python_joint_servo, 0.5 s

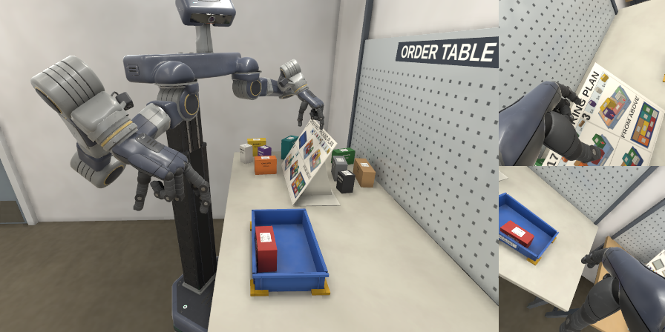R joints 88 74 -40 74 88 -108 -47, 362 -540 1171, 0 0 -100, 87 50 0, 96, tips 15 -12 123, 23 106 124, 6 106 125, -10 40 67, -22 39 60. L joints 75 84 -65 134 75 -88 49, 374 218 1138, 0 -2 -100, -99 12 0, 53, tips 15 -1 125, 15 -93 125, 6 -44 74, -10 -40 66, -22 -39 59. Torso joints 657. Base. Camera 692 -823 1421, -47 79 -40, 87 50 -2
right.servo_j([1.534, 1.286, -0.690, 1.298, 1.530, -1.893, -0.828])
right.gripper.move(0.096)
right.move_thumb(0.015, -0.012, 0.123)
right.move_index(0.023, 0.106, 0.124)
right.move_middle(0.006, 0.106, 0.125)
right.move_ring(-0.010, 0.040, 0.067)
right.move_little(-0.022, 0.039, 0.060)
left.servo_j([1.311, 1.468, -1.134, 2.337, 1.313, -1.527, 0.848])
left.gripper.move(0.053)
left.move_thumb(0.015, -0.001, 0.125)
left.move_index(0.015, -0.093, 0.125)
left.move_middle(0.006, -0.044, 0.074)
left.move_ring(-0.010, -0.040, 0.066)
left.move_little(-0.022, -0.039, 0.059)
torso.move(0.657)
base.move(0.000, 0.000, 0.000)

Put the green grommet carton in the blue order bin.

right.servo_j([1.534, 1.281, -0.693, 1.300, 1.525, -1.889, -0.830])
right.move_middle(0.005, 0.106, 0.125)
right.move_ring(-0.010, 0.040, 0.066)
right.move_little(-0.021, 0.039, 0.060)
left.servo_j([1.601, 1.340, -1.039, 1.929, 1.568, -1.500, -0.055])
left.move_middle(0.006, -0.044, 0.073)
left.move_little(-0.021, -0.039, 0.059)
torso.move(0.659)
